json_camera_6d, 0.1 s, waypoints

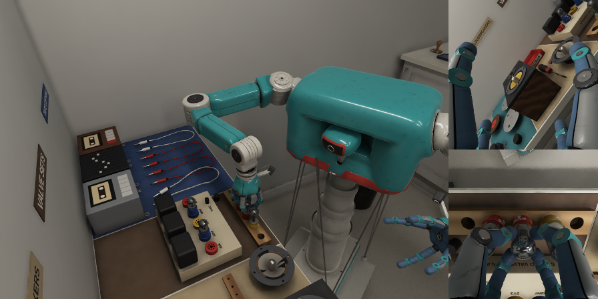R 73 175 948, 5 81 59, -33 57 -75, 27, tips 0 -20 124, 19 0 124, 0 20 124, -20 0 123. L 415 212 669, -99 17 -3, -11 -49 87, 126, tips 0 73 123, 73 0 123, 0 -73 123, -73 0 123. Base. Camera 783, -5 -81 -59
{"right": {"position": [0.073, 0.175, 0.948], "rotation": [0.941, 0.156, -0.300, -0.334, 0.572, -0.749], "gripper": 0.027, "thumb": [0.000, -0.020, 0.124], "index": [0.019, 0.000, 0.124], "middle": [0.000, 0.020, 0.124], "ring": [-0.020, 0.000, 0.123]}, "left": {"position": [0.415, 0.212, 0.669], "rotation": [-0.130, -0.856, -0.500, -0.107, -0.489, 0.866], "gripper": 0.126, "thumb": [0.000, 0.073, 0.123], "index": [0.073, 0.000, 0.123], "middle": [0.000, -0.073, 0.123], "ring": [-0.073, 0.000, 0.123]}, "base": [0.000, 0.000, 0.000]}

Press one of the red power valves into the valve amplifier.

{"right": {"position": [0.061, 0.158, 0.923], "rotation": [0.941, 0.157, -0.300, -0.334, 0.571, -0.750], "gripper": 0.008, "thumb": [0.000, 0.003, 0.111], "index": [-0.010, 0.000, 0.105], "middle": [0.000, -0.011, 0.104], "ring": [0.007, 0.000, 0.105]}, "left": {"position": [0.415, 0.213, 0.669], "rotation": [-0.130, -0.857, -0.499, -0.107, -0.488, 0.866], "gripper": 0.126, "thumb": [0.000, 0.073, 0.123], "index": [0.073, 0.000, 0.123], "middle": [0.000, -0.073, 0.123], "ring": [-0.073, 0.000, 0.123]}, "base": [0.000, 0.000, 0.000]}
